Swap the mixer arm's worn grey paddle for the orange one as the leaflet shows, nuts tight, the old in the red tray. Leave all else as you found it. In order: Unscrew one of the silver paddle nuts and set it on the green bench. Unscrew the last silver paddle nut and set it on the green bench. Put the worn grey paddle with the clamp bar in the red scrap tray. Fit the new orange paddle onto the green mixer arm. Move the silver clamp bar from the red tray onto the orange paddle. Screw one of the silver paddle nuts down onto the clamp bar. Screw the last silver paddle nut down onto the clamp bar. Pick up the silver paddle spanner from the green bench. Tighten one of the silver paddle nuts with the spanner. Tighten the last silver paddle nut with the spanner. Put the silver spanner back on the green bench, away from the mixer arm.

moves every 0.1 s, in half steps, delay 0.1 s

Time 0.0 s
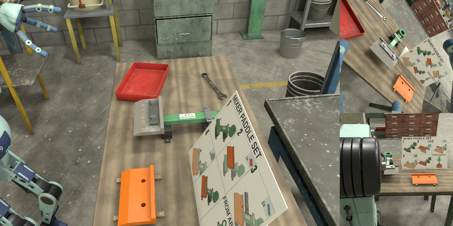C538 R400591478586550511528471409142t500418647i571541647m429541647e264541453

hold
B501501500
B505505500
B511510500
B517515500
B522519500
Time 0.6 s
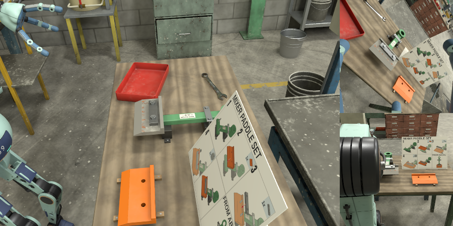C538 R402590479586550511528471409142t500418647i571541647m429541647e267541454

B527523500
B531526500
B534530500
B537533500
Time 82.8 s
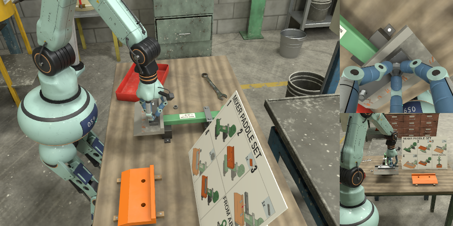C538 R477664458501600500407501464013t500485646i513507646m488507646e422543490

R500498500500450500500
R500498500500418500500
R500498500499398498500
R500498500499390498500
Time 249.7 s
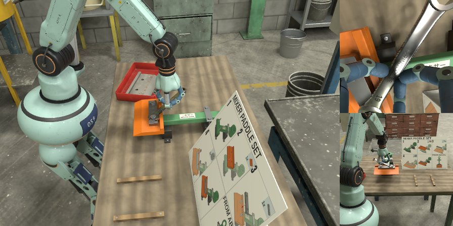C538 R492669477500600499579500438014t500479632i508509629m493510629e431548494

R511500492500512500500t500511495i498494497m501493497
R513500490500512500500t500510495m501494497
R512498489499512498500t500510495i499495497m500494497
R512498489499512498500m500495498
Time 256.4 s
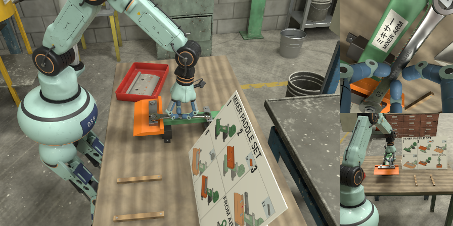C538 R502670461486599496514498401017t500482635i513510632m486507632e444559487

Ri504491503
Rt500494506i501500500m493502506
Rt500484516i501501499m493503505
Rt500483516i499505499m494503505
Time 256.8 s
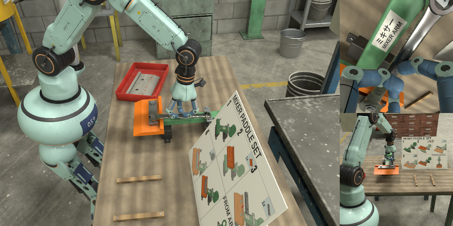C538 R502669461486599496514498401007t500498621i516503634m483505635e444558487

Rt500484508i504508499m488507503
Rt500483503i509510499m481512502
Rt500487501i509508499m480513501
Rm483512501
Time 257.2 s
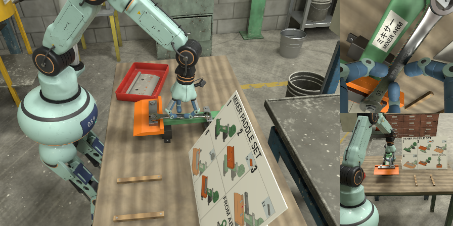C538 R502669461485599496514498401034t500476632i521511633m475510635e444559487

R499504498i503502500m496506499
Rm507499497
Rm510496497
hold
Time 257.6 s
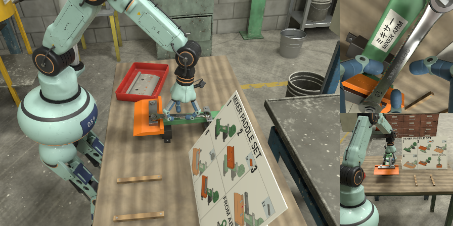C538 R502670461486599496514498401045t500471633i525514632m471517634e444559487

R500504500m504498499
R503514500501498502500
R503520500504498502500
R506520501
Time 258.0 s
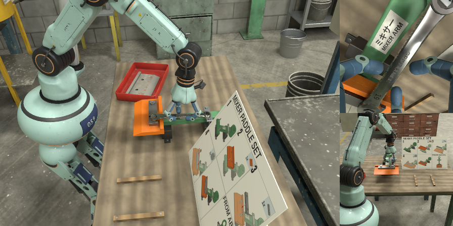C538 R502673461485599497515499401042t500471633i525514632m474515633e446560486

R506514501501500502500
R504508502
hold
R500500500
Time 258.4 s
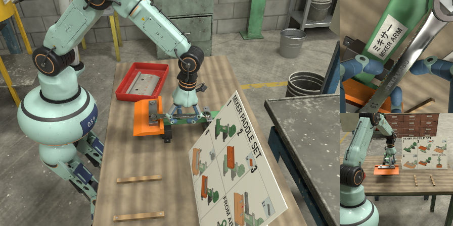C538 R503675461484599498515500401042t500471633i525514632m474515633e447562486

hold
R502498499500500497500
R504490499501500494500
R506488498502502493500
R504492499
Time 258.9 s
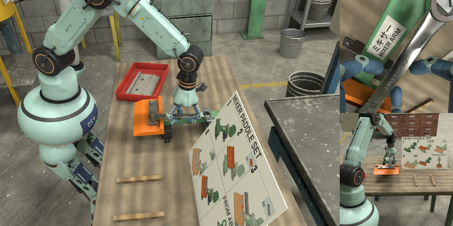C538 R504673461487599498515500401042t500471633i525514632m474515633e446561486

hold
hold
hold
Rt500510500i492495500m508495500
Rt500513500i490494500m510494500
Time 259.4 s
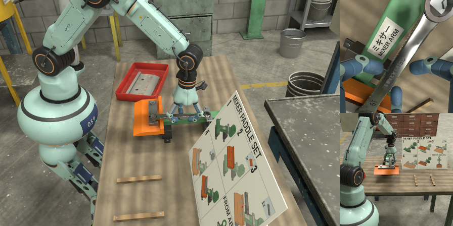C538 R504673461488599499514501401041t500471633i525514632m475515633e446560486

Ri490494500m510494500
Rt500497498i500500498m500500498
Rt500499496i499498496m501499496
Rt500502496i498497495m503497495
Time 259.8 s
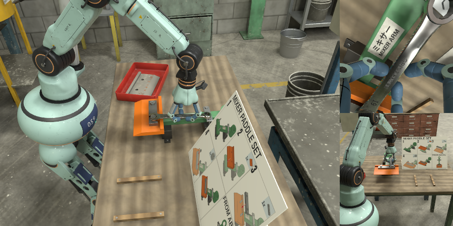C538 R504673461488599499514501401026t500478634i517511633m483511633e446560486

Ri497498497
Rt500506498i495497498m505497498
Rt500506498m504497499
Rt500506498i496497499m504497499
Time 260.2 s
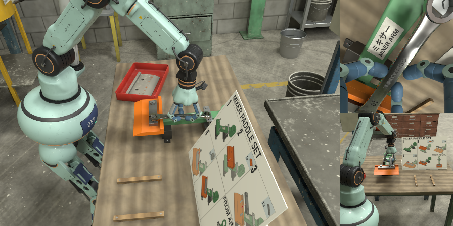C538 R504673461488599499514501401022t500478631i515510629m485510629e446560486

Rt500507498i496496499m504496499
R501496502m504496498
R504490502
R507480502
R508468504
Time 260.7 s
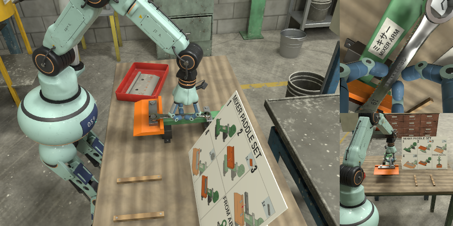C538 R504672461488599499514500401019t500478633i512509630m488510630e445560486

R507462512500496500500
R499464528502488499500
R491470552502476496500
R480482577504462495500
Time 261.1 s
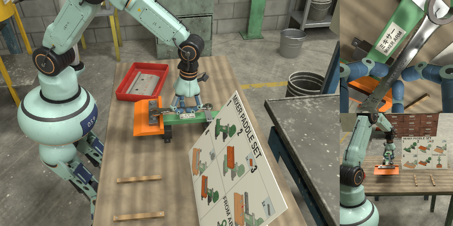C538 R505665464488599498518501402019t500479633i512510630m488510630e443557488

R474492595505454494500
R471498602505450494500
R472498603505450494500
R471498602504450492500
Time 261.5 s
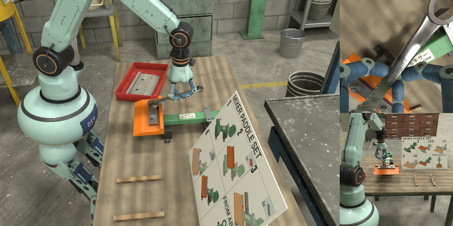C538 R501663483494600498549501413019t500479633i512510630m488510630e435550497

R472498599502450493500
R473498590502456493500
R480506570502466496500
R489522538502480499500
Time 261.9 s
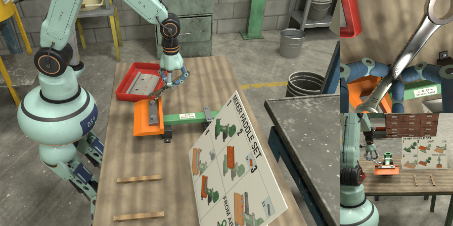C538 R495662504500600498577499436019t500479633i512510630m488510630e428545504

R496532515
R501530504
R500520500
R499508498
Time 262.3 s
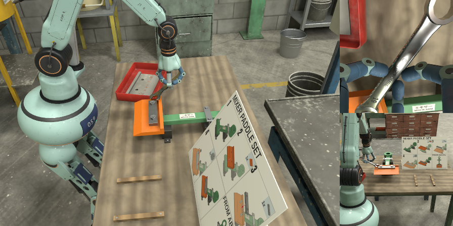C538 R494669510501600499582499443019t500479633i512510630m488510630e431547506

hold
R500500500
R500500500500498500500
hold
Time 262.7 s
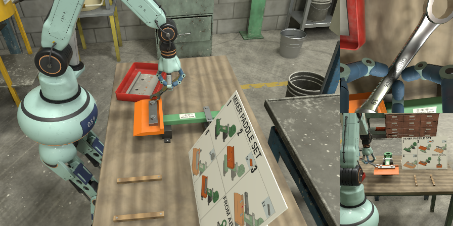C538 R494669510501600499582499443019t500479633i512510630m488510630e431547506

hold
R498498501
R494498499500494500500
R494496495500490500500
R494496492500492500500
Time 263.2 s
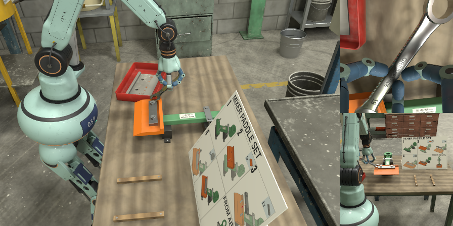C538 R493669510501600499583499445019t500479633i512510630m488510630e431546506

R496498491500496500500
R497498490
R497498490
R496498488
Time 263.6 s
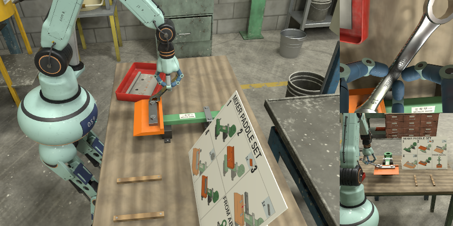C538 R492669508501600499586499448019t500479633i512510630m488510630e430546505

R496500488
R496500488
R497500490
R496498488
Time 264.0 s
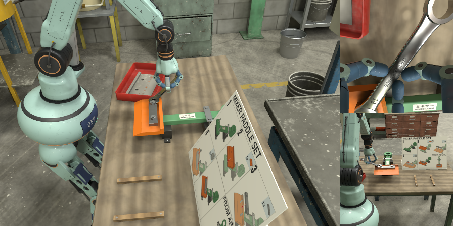C538 R491669505501600499585499448019t500479633i512510630m488510630e429546504

R496498488
R497500490
hold
hold
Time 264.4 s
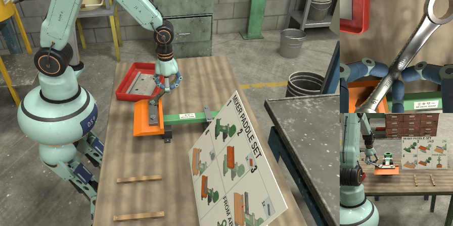C538 R491669503501600499585499448019t500479633i512510630m488510630e429545503

hold
R502498499500502500500t500510493i494493494m506494494
R505498496500506500500t500515490i488490489m512490489
R508500494500510500500t500515490
R510500493500512500500t500517490i487489489m513489489
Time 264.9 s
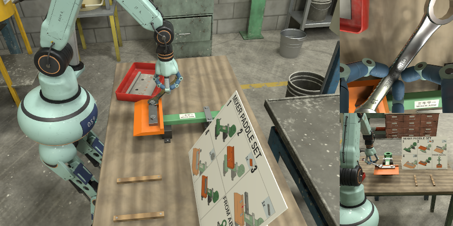C538 R491669502501600499584499446017t500479632i510510629m489510629e429545503

R510498493500512500500t500517491i490489491m510489491
R510498493500510500500t500516491i491489492
R508498494500512500500t500515491i492490492m508490492
R508500494500512500500t500513492i494491493m506491493
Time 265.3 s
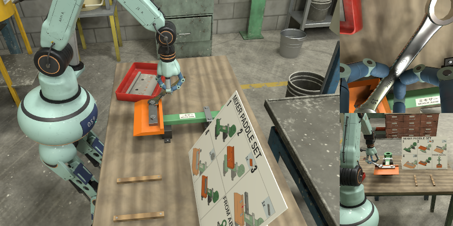C538 R493669501501600499580499439014t500480632i507510629m492510629e431546503

R508500491500512500500t500512494i496492495m505492495
R510498490500512500500t500511494i497492496m503493496
R510498490500510500500i497493497
R510500490500510500500t500510495i498494497m501494497
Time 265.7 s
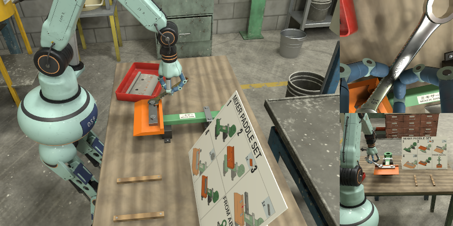C538 R495669499500600499573499432014t500479633i508510629m492510629e432547502

R508500491500512500500i499494497
R510498490500512500500t500510495i499495498m500495498
R510498490499512498500t500509495i500495498
R510500487499512498500
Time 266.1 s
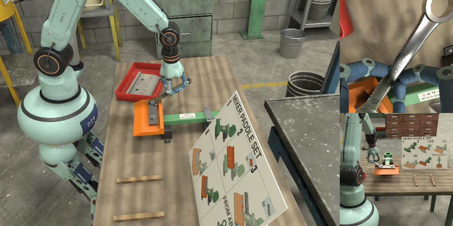C538 R496669498500600499567499426014t500479633i508509629m492510629e433548502

R510500487500510500500
R510498487502510499500
R509498488502512499500
R509500488500512500500
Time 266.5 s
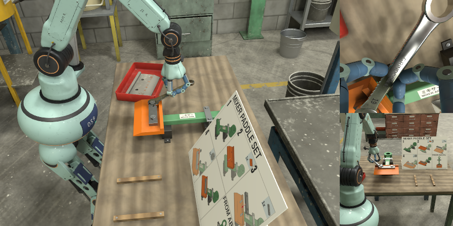C538 R498669496501600499562499421015t500478633i508509629m492509629e433548501

R509500488500512500500
R507500490500512500500
R508498487500512500500t500511495i498495498
R509498486500512500500
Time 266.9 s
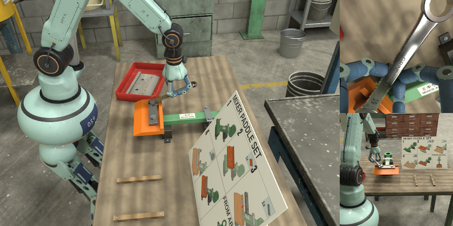C538 R499669494500600499553499415014t500478633i508509629m492509629e435549500

R509500486500512500500
R508500484500510500500
R508498484500512500500
R508498484499512498500t500511495i499496498
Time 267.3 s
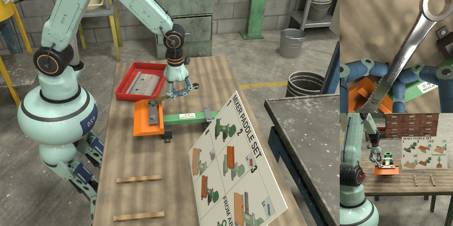C538 R500669493500600499547499412014t500478634i508508630m492509629e435550500

R508498484499512498500
R508500484500512500500
R507500482500512500500t500510495i500497498m499496498
R507498482500512500500
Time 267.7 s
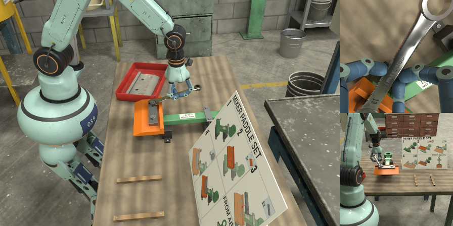C538 R501669491500600499539499408014t500477634i508508630m492509629e436550499

R507498482500512500500
R507500482500512500500t500512494i499497497m500496498
R507500482500510500500i497496497m502496498
R508500481502510499500t500514493i496496496m502495497
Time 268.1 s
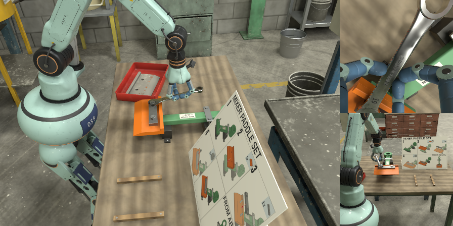C538 R502669488500600499531499405015t500477634i509507630m492508629e437551498

R507498480500512497500m503495497
R506498481499512498500
R506500481500512500500
R504500479500512500500
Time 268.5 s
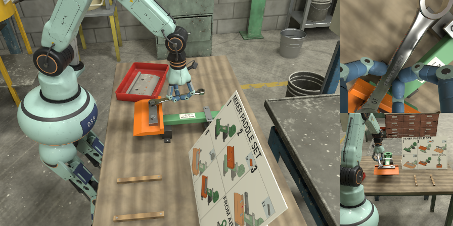C538 R502669486500600499523499403015t500476634i509507630m492508629e437551497

R506498478500512500500t500513493i497496496m501496498
R506498478500512500500
R504500479500512500500
R504500479499512498500
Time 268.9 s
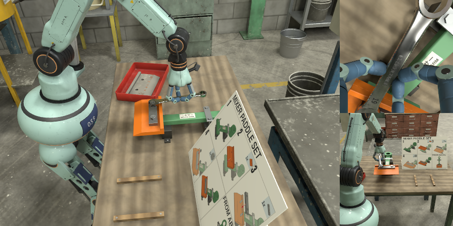C538 R503669484500600499514499401014t500476634i509507630m492507628e437551496

R503500478499510498500
R503498478500512500500
R502500499500498500500
Ri498498498
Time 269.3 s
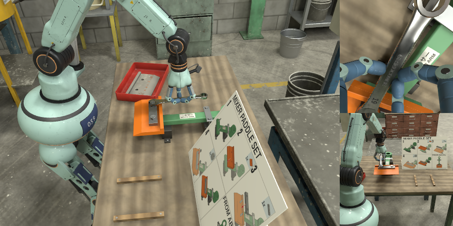C538 R503669482500600499505499400014t500474635i508506628m492506628e437551496

Rm501496498
Ri498496498
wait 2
R500500500500498500500
R500500503500494500500
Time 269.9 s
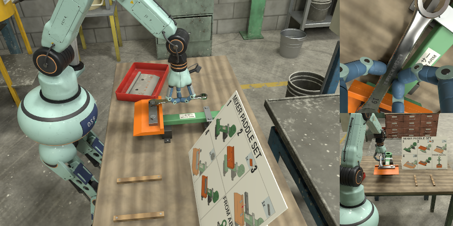C538 R503669483500600498508498400014t500476635i508507628m492508628e437551496

R499500506500492500500
R499498506500492500500t500512494i499495498
R498498507502492499500m501495498
R499498508503492500500t500511494i500495498
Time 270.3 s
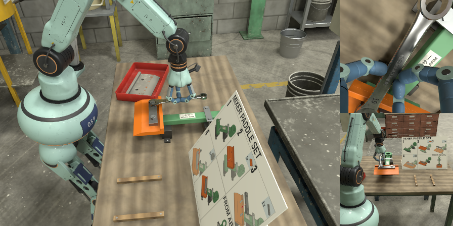C538 R503669484500600498514498401014t500477635i507508629m492509628e437551497

Rt500510495i501495499m500495499
R501500502500498500500
R500500500t500509495
Rm499496499
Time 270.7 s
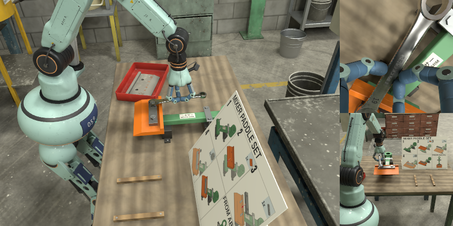C538 R502669485500600499517499401015t500477635i508509629m492509629e437551497

R501498502i502495499
R509500506t500508496
R520500510
R528496514i501495498
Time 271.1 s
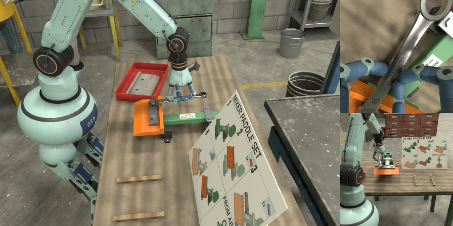C538 R504669485500600499517499401015t500477635i508509629m492509629e437551497

R530492517
R534482519500498500500t500509495i500494498m500495499
R534474522500494500500i499494498m501495498
R532480533500480500500i498493497
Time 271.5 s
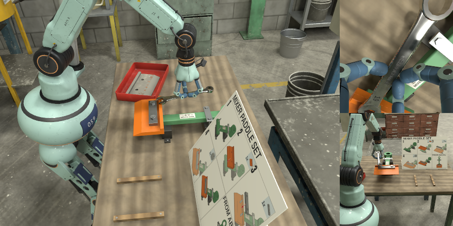C538 R511666489500600499518499402014t500479634i510510630m491506628e441553498

R530492543500464500500i495492494m500499500
R529502548501454502500t500500501i505503504m494503505
R528504551501448502500t500498502i506505506
R521504542502458499500
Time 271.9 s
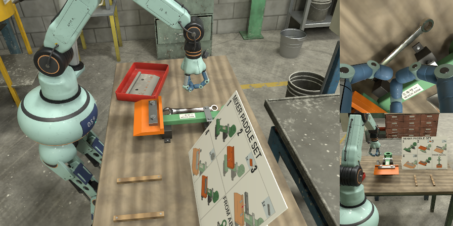C538 R517665498499600499544499410009t500485631i510505629m489506630e444556501

R511502522502478499500
hold
hold
R499504498500506500500t500492500i508504500m493505500
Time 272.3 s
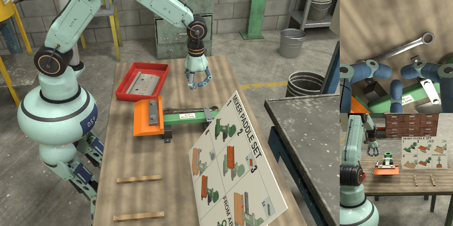C538 R520665502500600499557500418015t500484632i513508632m486508632e446558503

R495510496500514500500t500485500i514508500m487508500
R491516494500522500500i512507500
R490520493500528500500
R490522493500532500500
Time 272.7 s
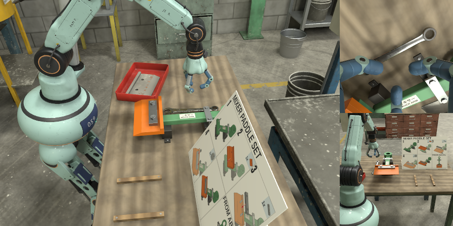C538 R518668501500600499544500410044t500469632i526515632m475515632e446558503

R490522493500534500500
R488524491502536499500
R490524490502534499500
R488524491500532500500
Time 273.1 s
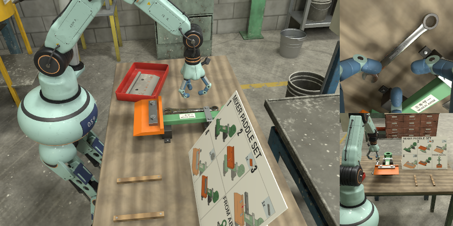C538 R516673500500600500523500403046t500469632i527516632m473516632e447558502

R490526493500532500500
R491536494500526500500
R494548495500518500500
R498554497500510500500
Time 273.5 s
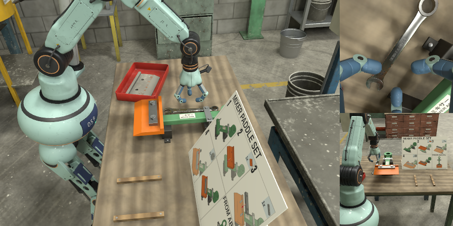C538 R514680498500600500502500400046t500469632i527516632m473516632e448560501

R500554500
R500550500
R500542500
R500524500
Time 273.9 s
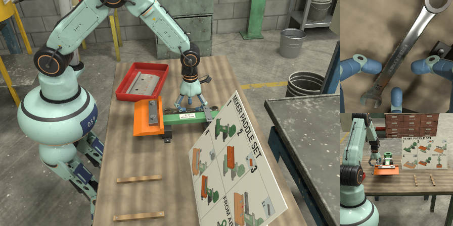C538 R514691498500600500499500400046t500469632i527516632m473516632e454565501

hold
hold
hold
R500502500
R500508500
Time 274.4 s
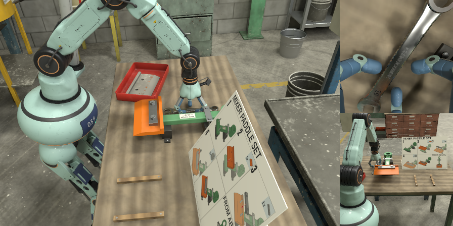C538 R514693498500600500499500400046t500469632i527516632m473516632e455567501

R500510500
R500510500
R500512500
R500512500
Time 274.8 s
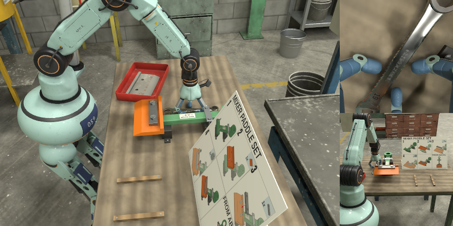C538 R514695498500600500499500400046t500469632i527515632m474515632e456568500

R500500500m500500501
Rt500501501i498499500m502499500
R500500500t500503499i495497498m505497498
Rt500505498i492495497m507496497
